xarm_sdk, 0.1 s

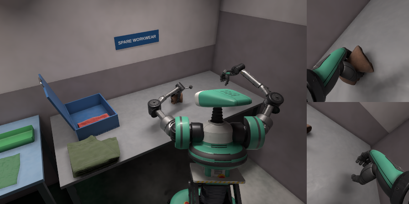R 708 -184 203, 13 5 -99, 94 31 14, 43, tips 15 18 124, 21 76 125, 4 76 125, -12 76 122, -28 78 109. L 732 199 16, 2 1 -100, -96 -29 -2, 23, tips 16 -24 124, 21 -62 125, 4 -61 125, -13 -55 122, -27 -56 109. Base. Camera -803 288 1003, 83 7 -55, 5 -100 -4
right.set_servo_cartesian([708.0, -184.4, 203.1, 172.2, -0.2, 108.3])
right.set_gripper_position(378)
right.move_thumb(14.9, 18.1, 124.1)
right.move_index(20.9, 75.6, 125.1)
right.move_middle(4.0, 75.8, 125.4)
right.move_ring(-12.3, 75.8, 121.6)
right.move_little(-27.9, 77.9, 109.0)
left.set_servo_cartesian([731.5, 198.7, 15.8, -178.8, 0.2, -73.4])
left.set_gripper_position(201)
left.move_thumb(15.7, -23.7, 124.4)
left.move_index(21.3, -61.9, 125.5)
left.move_middle(4.0, -60.8, 125.4)
left.move_ring(-13.1, -55.5, 121.7)
left.move_little(-27.2, -56.4, 109.5)
base.move(0.0, 0.0, 0.0)

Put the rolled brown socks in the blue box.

right.set_servo_cartesian([707.9, -184.5, 203.2, 172.2, -0.2, 108.3])
right.move_thumb(14.8, 18.2, 124.1)
right.move_index(20.9, 75.7, 125.1)
right.move_middle(4.0, 76.7, 125.3)
right.move_ring(-12.8, 76.1, 121.4)
right.move_little(-28.0, 77.2, 109.4)
left.set_servo_cartesian([730.5, 198.4, 24.3, -178.8, 0.2, -73.4])
left.set_gripper_position(173)
left.move_thumb(15.0, -25.7, 124.1)
left.move_index(21.2, -60.0, 124.9)
left.move_middle(4.1, -59.9, 124.7)
left.move_ring(-13.0, -54.4, 121.3)
left.move_little(-27.0, -56.3, 109.4)
